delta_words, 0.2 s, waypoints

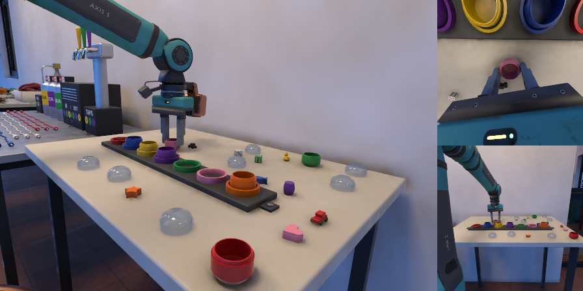R -122 163 726, 0 100 0, -86 0 51, 42. Camera 191, 1 23 97, 100 -4 0

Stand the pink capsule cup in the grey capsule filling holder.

R right 5 up 28 near 10 tipaway 0 close 2
